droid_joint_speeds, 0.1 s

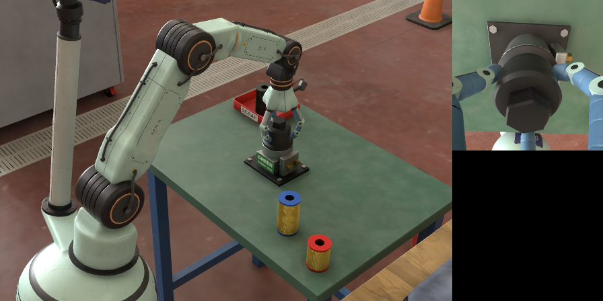R joints -16 20 86 -3 63 121, 494 139 121, 0 0 -100, -24 -97 0, 63, tips 0 -40 146, 34 20 146, -34 20 146. Torso joints 166. Base. Camera -329 -1141 1131, 37 73 -58, 89 -46 0

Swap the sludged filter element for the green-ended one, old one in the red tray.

[-0.01, 0.01, -0.02, -0.01, 0.00, 2.13, 0.66, 0.000, -0.080, 0.030, 0.097, 0.059, 0.050, -0.098, 0.057, 0.050, 0.000, 0.000, 0.000, 0.00]
